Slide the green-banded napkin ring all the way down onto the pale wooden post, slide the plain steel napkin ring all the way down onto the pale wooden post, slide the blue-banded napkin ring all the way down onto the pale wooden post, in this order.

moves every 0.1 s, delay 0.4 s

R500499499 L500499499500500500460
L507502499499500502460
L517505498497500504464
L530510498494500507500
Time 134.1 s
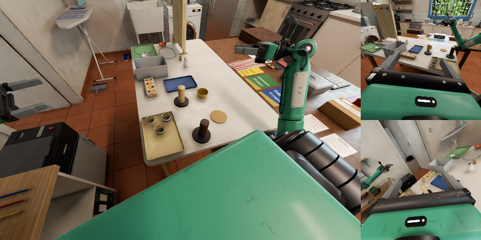C553 R556554384405508531532527591110e617619307 L390563326580507560558514420110e346576202

L542515498491500511500
L551518497489500513500
L554518497488500513500
L554519497488500514500
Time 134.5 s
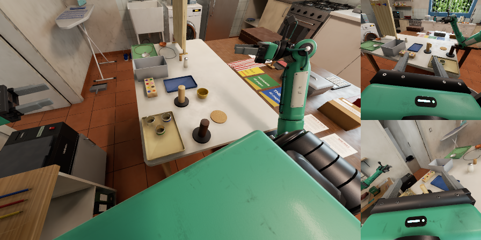C553 R556554384405508531532527591110e617619307 L394564326580510560558514420064e346576202

L553519497488500514500e498478532
L552519496488500514500
L552518496488500514500
L552519496488499514500
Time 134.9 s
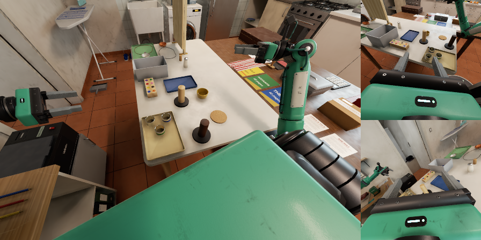C553 R556554384405508531532527591110e617619307 L416572326575535555555511417064e344570207

L552520497488499514500
L551523498488500513500
L548527499488500513500
L543532500488500514500e530487562
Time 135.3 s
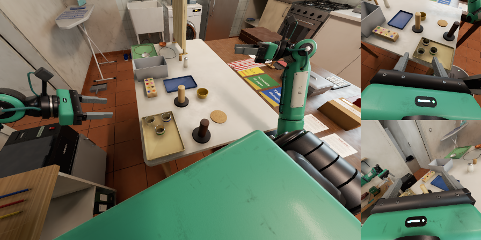C553 R556554384405508531532527591110e617619307 L439581325566559547553508416064e345561223

L540537502489500514500e535490560
L532536504491500511500e533497549
L522532505493500508500
L511522503496500504500
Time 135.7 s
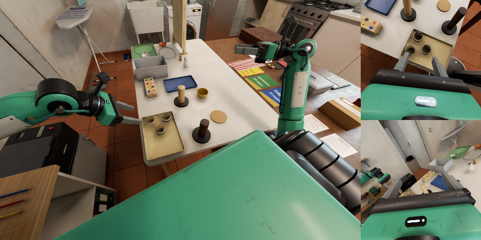C553 R556554384405508531532527591110e617619307 L457590324554576537552504415064e352554249

L504512500
L500504498
L499502498
hold
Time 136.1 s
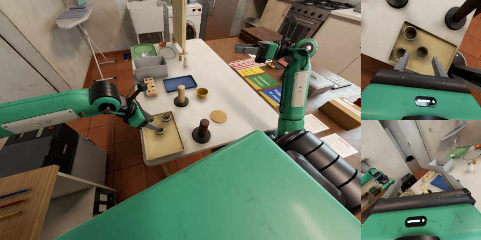C553 R556554383405508531532527591110e617619306 L471605326541588525552500415064e365552270

hold
hold
hold
L500499499
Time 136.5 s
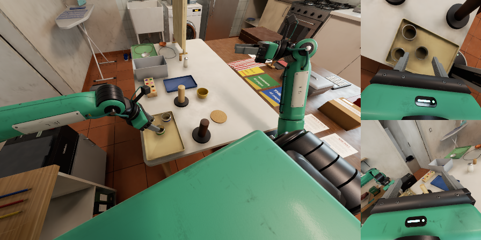C553 R556554383405508531532527591110e617619307 L472609326540589524552500415064e367554272

L499498498
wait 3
L503506499
L507515500
L508523501500500501500
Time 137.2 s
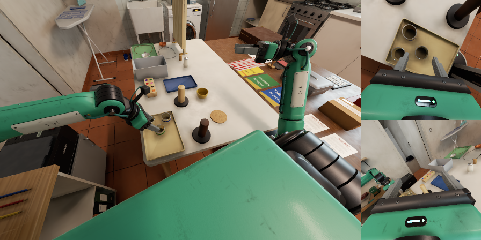C553 R556554383405508531532527591110e617619307 L472609326540589524552500415064e367554271

L508527501
L506523500501501500500
L503515500
L500507499500500500500
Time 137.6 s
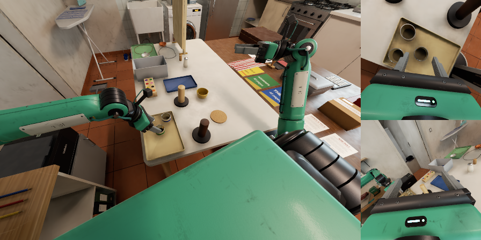C553 R556554383405508531532527591110e617619307 L474613327540589524552500415064e368556272

L500502499
hold
L500499499500500500472
hold
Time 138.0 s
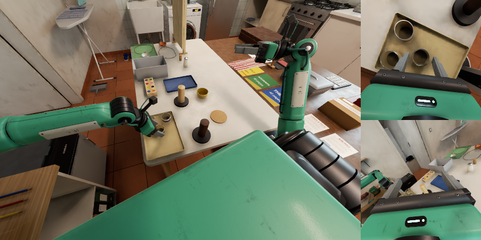C553 R556554383405508531532527591110e617619307 L476621327539589524551500414064e370562275

hold
hold
hold
hold
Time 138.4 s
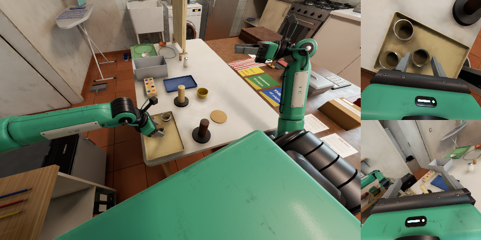C553 R556554383405508531532527591110e617619307 L476622327539589524552500414048e371562275

L501490501
L502479504e501485503
L503464507501497500500
L505454510501493500500
L507450514500489500500
L509451520500485500500
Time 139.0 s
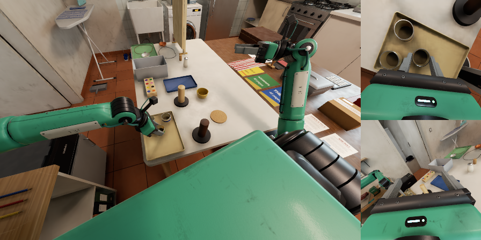C553 R556554383405508531532527591110e617619307 L476621328539589524552500414047e371561275

L514457528500484500500e523471518
L518465535500484500500e530476522
L521476542501484500500e535482524
L522486546501484500500
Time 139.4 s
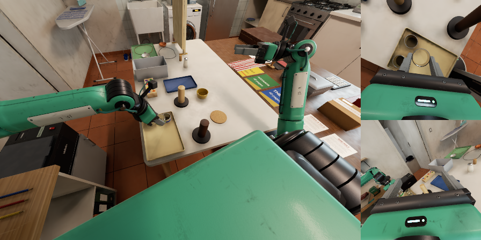C553 R556555383405508531532527591110e617620306 L478604332537589527559500419047e373551278

L522494546501484500500
L523497547501484500500
L523498547501484500500
L522501545501484500500
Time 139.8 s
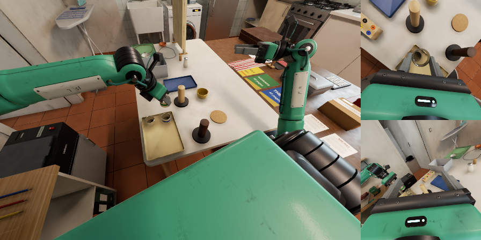C553 R556554383405508531532527591110e617619306 L485589347529589535577500436047e385540287

L517506536501487500500
L512510524502492500500
L505510512502496500500
L500507503
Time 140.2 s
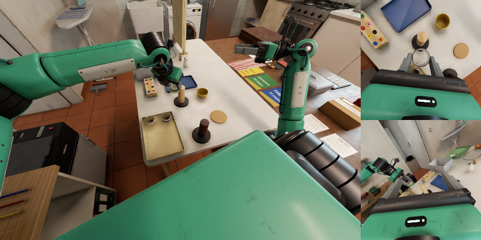C553 R555554383405508531532527591110e617619306 L495588368520589540589500455047e404538297

L499503499
L499501498
hold
hold
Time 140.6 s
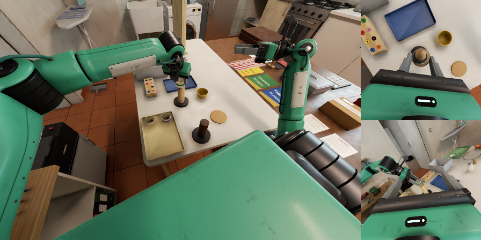C553 R555554383405508531532527591110e616619306 L501591379514589544595501468047e416540301

hold
L502503501
L503507502
L503510501
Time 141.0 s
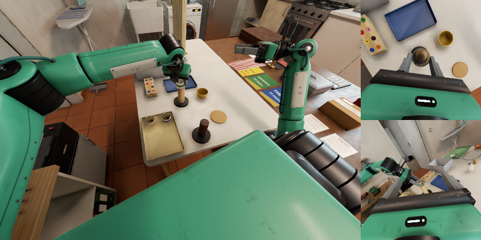C553 R555554383405508531532527591110e617619306 L501592379514589544595501468047e416541301

L501511500
L499517499
L499524498
L499531498
L500535499
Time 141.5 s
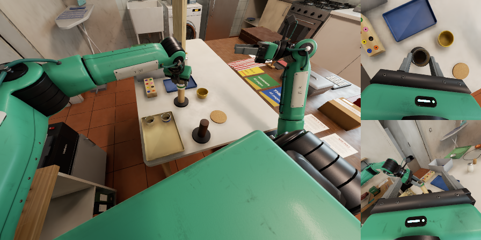C553 R555554383405508531532527591110e616619306 L502595380514589544595501468047e417542302

L500536498
L500532498
L499523498
L499513499
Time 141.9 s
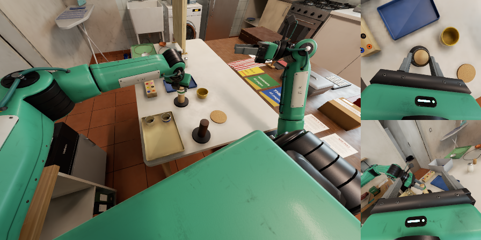C553 R555554383405508531532527591110e617619306 L502604380514589544595501468047e417548303

hold
L500500499
hold
hold
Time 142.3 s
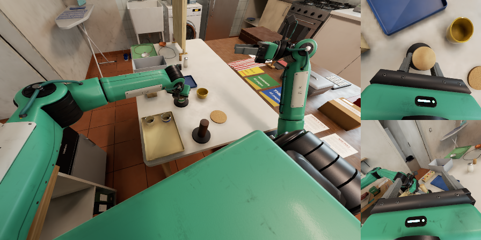C553 R555554383405508531532527591110e616619306 L502619380514589544595501468047e418555303

L500500499500500500517
L500499499
hold
hold
hold
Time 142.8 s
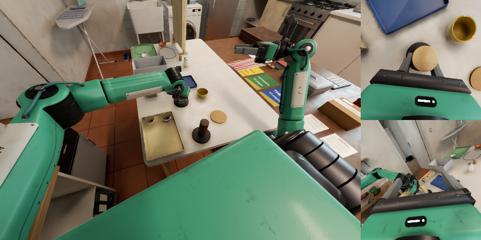C553 R555554383405508531532527591110e617619306 L502620380514589544595500468047e418556303

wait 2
L498489496
L497477492
L496463488
L495454484e489473496
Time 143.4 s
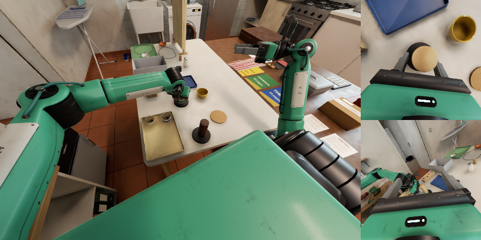C553 R555554383405508531532527591110e616619306 L502620380514589544595500468064e418556303

L490450480499502500500e484468493
L484454475499504500500e475474489
L473469470499505500500e465485485
L464483465498506500500e457490480
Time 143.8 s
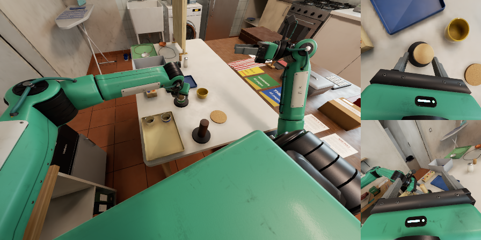C553 R555554383405508531532527591110e616619306 L501612378514589544595500468064e415551302

L458495463498506500500e454498477
L456500462498506501500e454500474
L457507463498505501500
L458513464498505500500
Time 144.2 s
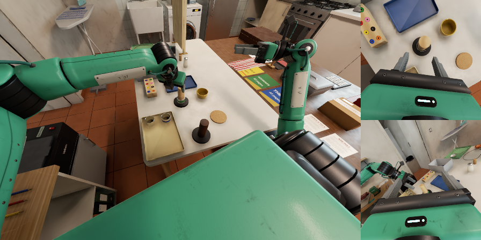C553 R555554383405508531532527591110e616619306 L494594368516589543593501464064e404540297

L460523466498506500500
L465529470499506501500
L474532477499504501500
L483527484499502500500
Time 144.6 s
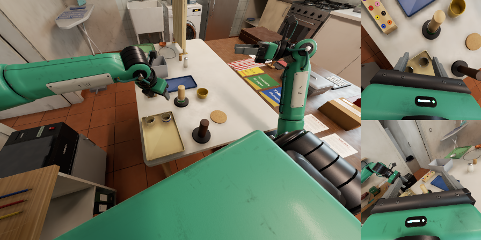C553 R556554383405508531532527591110e617619306 L477594353519590540590501456064e385539286

L491519491499501500500
L497509496
L500503499
hold
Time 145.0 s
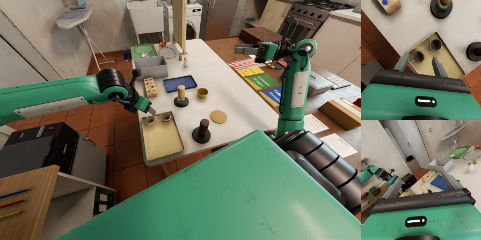C553 R556554383405508531532527591110e617619306 L463604341521590537586500450064e371546275

L499500499
hold
hold
hold
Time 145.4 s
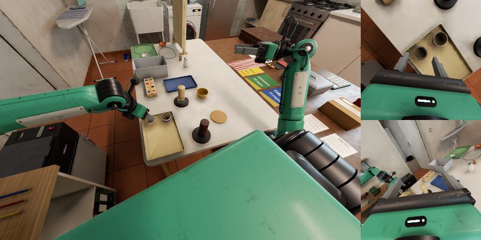C553 R556554383405508531532527591110e617619306 L461610339522591536586500449064e368549273

L501506501
L502513503e503505504
L503521504
L502523504
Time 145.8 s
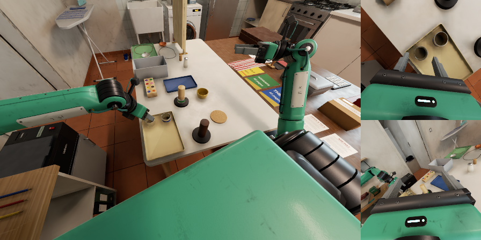C553 R556554383405508531532527591110e617619306 L461610339522591536586500449064e368549273

L501521502
L501514500
L501507499
hold
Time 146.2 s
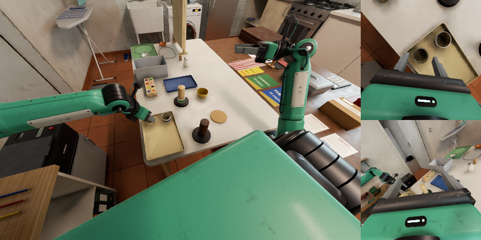C553 R556554383405508531532527591110e617619306 L462616341522591536586500449064e370551274

hold
L500499499500501500472
hold
hold
